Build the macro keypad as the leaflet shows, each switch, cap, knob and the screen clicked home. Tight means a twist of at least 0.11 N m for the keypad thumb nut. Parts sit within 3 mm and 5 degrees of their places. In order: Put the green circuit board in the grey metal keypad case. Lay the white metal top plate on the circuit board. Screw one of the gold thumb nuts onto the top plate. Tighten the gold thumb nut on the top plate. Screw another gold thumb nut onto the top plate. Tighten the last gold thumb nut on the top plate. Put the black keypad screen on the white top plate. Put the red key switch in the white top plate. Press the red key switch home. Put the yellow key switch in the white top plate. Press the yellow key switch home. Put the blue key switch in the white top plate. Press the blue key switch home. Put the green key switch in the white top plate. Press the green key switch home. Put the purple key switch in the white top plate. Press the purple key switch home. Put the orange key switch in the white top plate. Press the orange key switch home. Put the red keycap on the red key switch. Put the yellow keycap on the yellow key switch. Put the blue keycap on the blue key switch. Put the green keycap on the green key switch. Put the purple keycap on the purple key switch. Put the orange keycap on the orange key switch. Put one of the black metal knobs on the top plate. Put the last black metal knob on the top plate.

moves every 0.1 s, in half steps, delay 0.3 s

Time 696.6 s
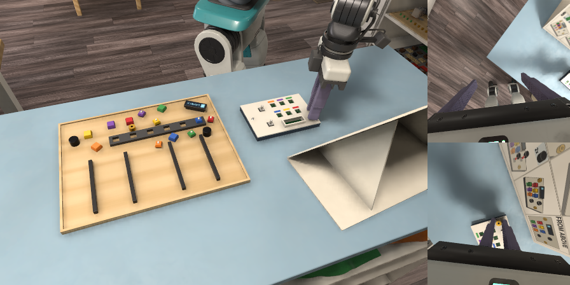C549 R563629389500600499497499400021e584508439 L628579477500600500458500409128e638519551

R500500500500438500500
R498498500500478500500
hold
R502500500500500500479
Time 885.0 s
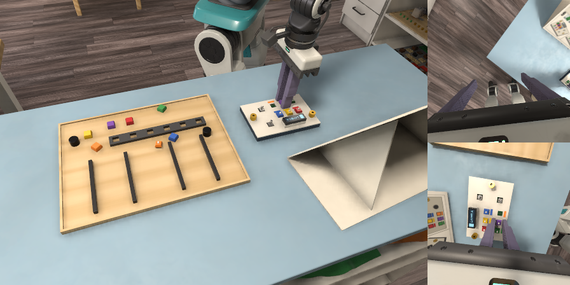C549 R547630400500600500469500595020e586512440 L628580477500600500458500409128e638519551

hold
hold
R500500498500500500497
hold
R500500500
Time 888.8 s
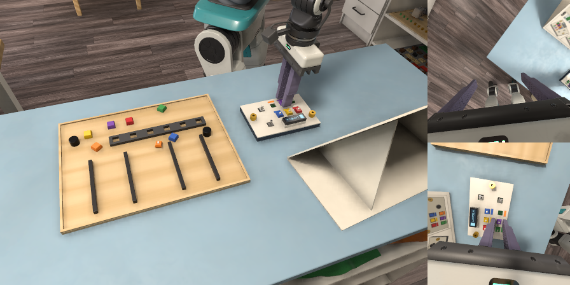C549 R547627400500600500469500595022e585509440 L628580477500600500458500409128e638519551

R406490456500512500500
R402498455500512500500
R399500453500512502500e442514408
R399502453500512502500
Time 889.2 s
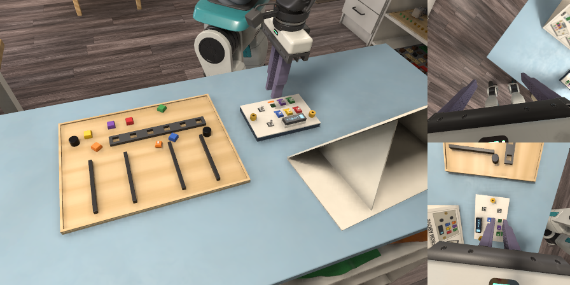C549 R535617395500600500473500596022e580504433 L628579477500600500458500409128e638519551

R399504453498512500500
R401504453498512500500
R401506453498512502500
R401508453498510502500
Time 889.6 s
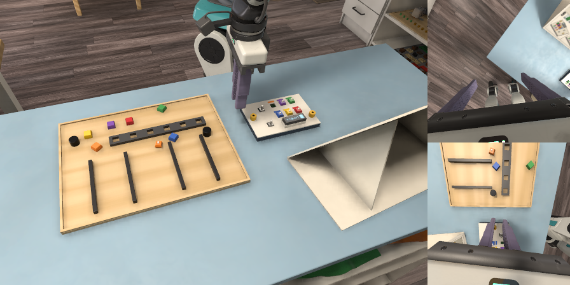C549 R513617384500600501482499598022e568507412 L628579477500600500458500409128e638520551

R401510453498510500500
R404510454500512500500
R408510457500512500500
R433518468498508500500
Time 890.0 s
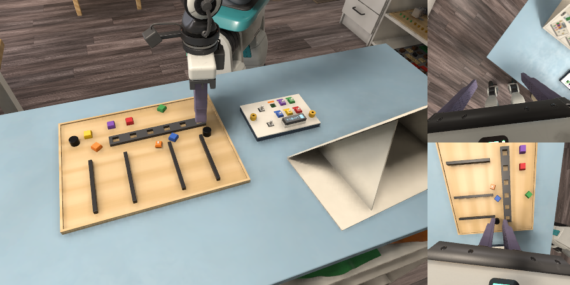C549 R491619374500600500491500600022e551513397 L628579477500600500458500409128e638519551

R461524482
R486516491498502502500
hold
R502500500498500500500
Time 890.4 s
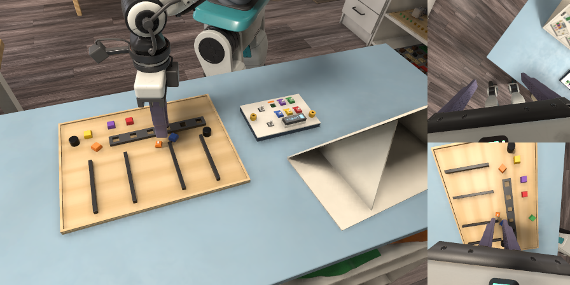C549 R472622365501600501498499600022e534520389 L628579477500600500458500409128e638520551

R500500500
hold
R500502500
R500516502
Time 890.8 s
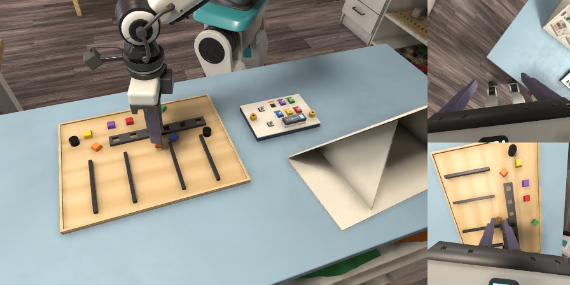C549 R470624364500600500499500600022e532521388 L628579477500600500458500409128e638519551

R500530502500500502500
R500534500
R500530500
R500518500
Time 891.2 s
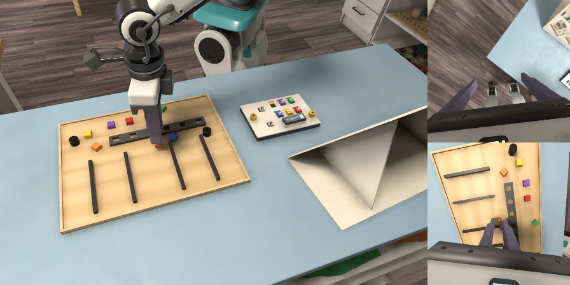C549 R470625364500600500499500600022e532521388 L628579477500600500458500409128e638519551

R500508500
hold
hold
R500500500500500500497
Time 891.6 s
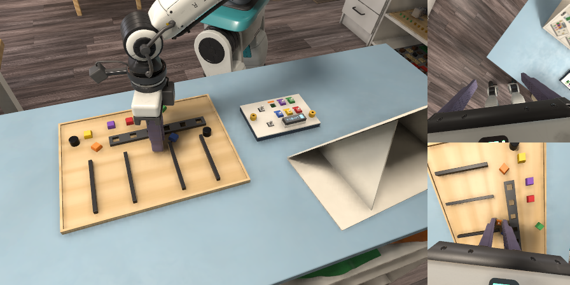C549 R470631365499600500499500600022e530524387 L628579477500600500458500409128e638519551

R500500500500500500496
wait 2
R500500500500500500497
hold
R500500500500500500497
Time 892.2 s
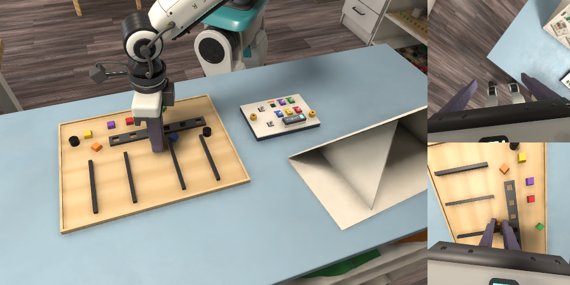C549 R470632365499600500499500600019e530524387 L628579477500600500458500409128e638519551

hold
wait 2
R502478500500500500492
R507456503500498500492
R530446514500496500493
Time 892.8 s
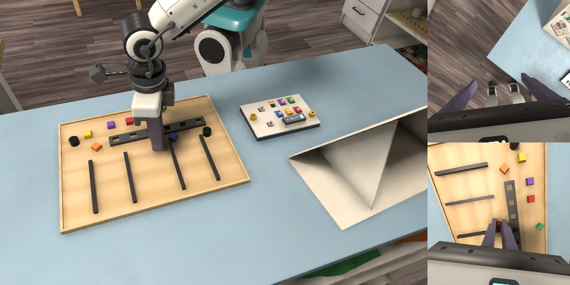C549 R470632365499600500499500600015e530524387 L628579477500600500458500409128e638519551

R553448527500494500500
R574462537500490500500
R587478542502488498500
R592488545502488498500
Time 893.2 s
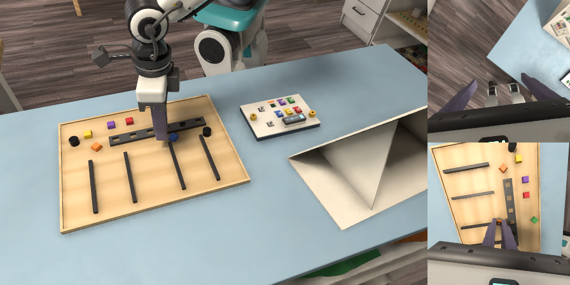C549 R474622366499600499497501600015e535520389 L628579477500600500458500409128e638519551

R593490547502488500500
R592492545502490500500
R592494545502488500500
R592496545502488500500
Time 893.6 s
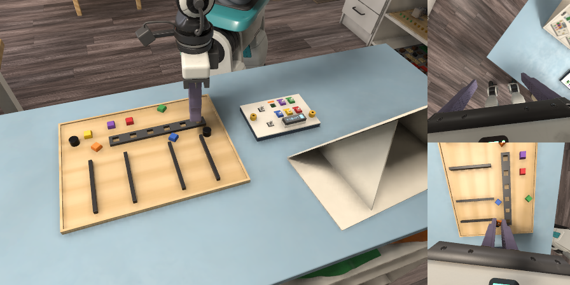C549 R493617376500600499488501599015e552512398 L628579477500600500458500409128e638519551

R592496545502488500500
R595496546502488498500
R592500545502488498500
R590504543502488500500
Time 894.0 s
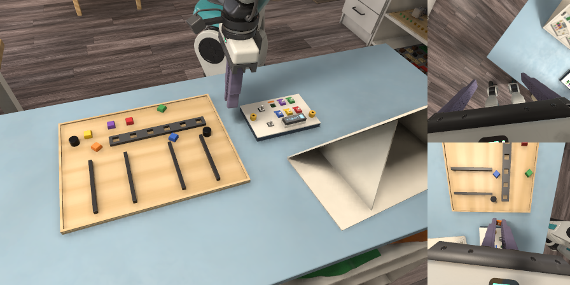C549 R514616386499600499480500598015e568507412 L628579477500600500458500409128e638519551

R583510541502490500500
R558528528500494498500
R530544514e509520502
R513548505502498498500
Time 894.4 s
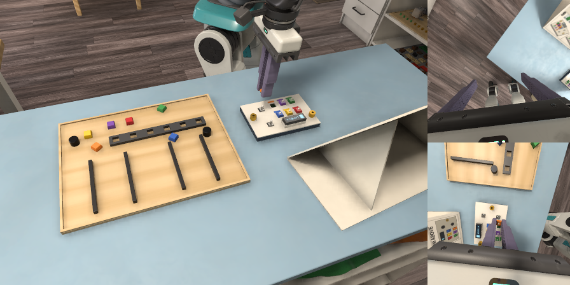C549 R534616395499600500471500596015e580504432 L628579477500600500458500409128e638519551

R504540501
R500522500500500500500
hold
hold
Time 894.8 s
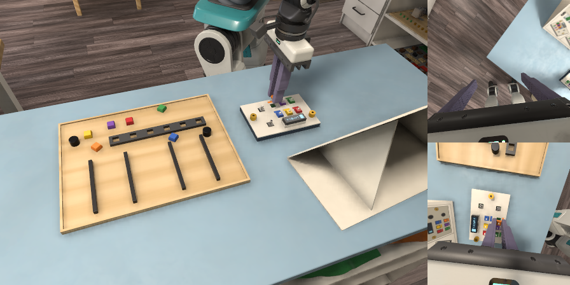C549 R540625398500600500469500595015e583508436 L628579477500600500458500409128e638519551

R500506500
R500510498
R500510498
R500510500
R500510500
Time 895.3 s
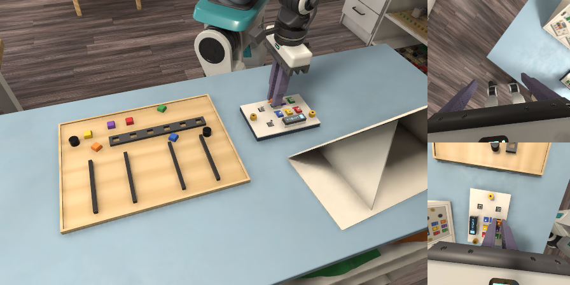C549 R540627398500600500469500595015e583510435 L628579477500600500458500409128e638519551

R500508500
hold
R500502500
hold
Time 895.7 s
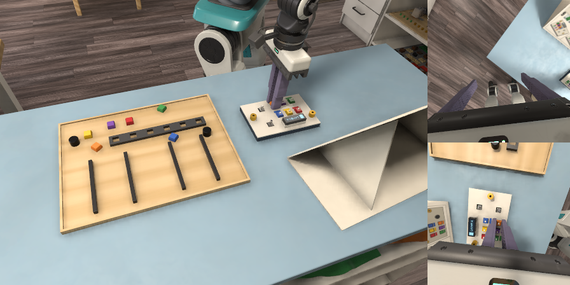C549 R540630398500600500469500595015e583512434 L628579477500600500458500409128e638519551

hold
R500502500500500500510
R500502500500500500505
hold
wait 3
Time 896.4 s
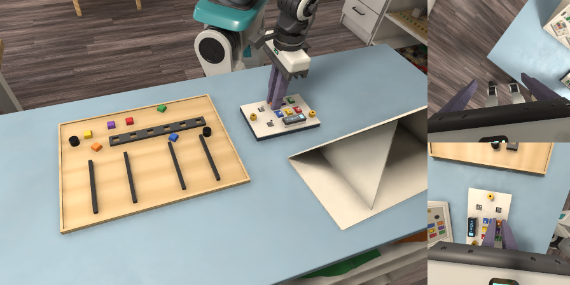C549 R540630398500600500469500595024e584513434 L628579477500600500458500409128e638519551

hold
R500498500
hold
hold
R500500500500500500497
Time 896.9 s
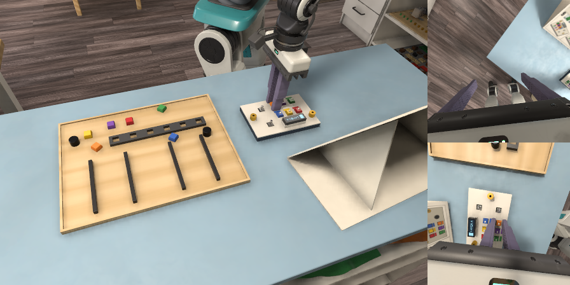C549 R540630398500600500469500595020e584513434 L628579477500600500458500409128e638519551

R500500500500500500496
hold
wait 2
R500500500500500500497
hold
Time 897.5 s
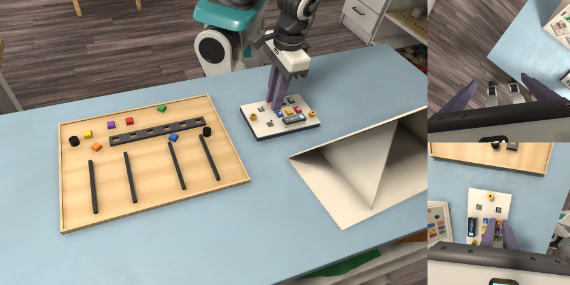C549 R540630398500600500469500595016e584512434 L628579477500600500458500409128e638519551

hold
hold
hold
R500500500500500500504
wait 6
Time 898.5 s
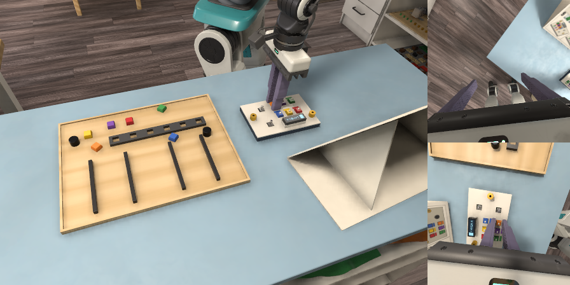C549 R540630398500600500469500595019e584512434 L628579477500600500458500409128e638519551

R500498500
hold
hold
R500500500500500500497
R500500500500500500496
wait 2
R500500500500500500497
hold
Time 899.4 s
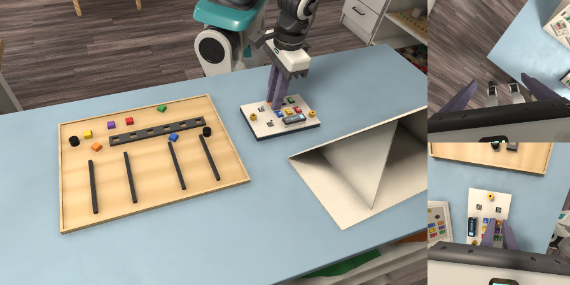C549 R540630398500600500469500595019e584512434 L628579477500600500458500409128e638519551

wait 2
R500500500500500500492
R500500500500500500492
R500500500500500500493
hold
R500508500
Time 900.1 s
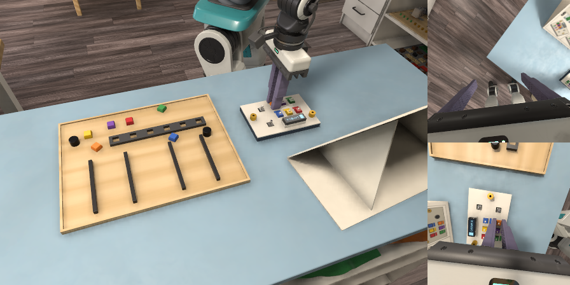C549 R540630398500600500469500595015e584512434 L628579477500600500458500409128e638519551

R500514500
R500520500
R500524500
hold
R500520500
R500508500
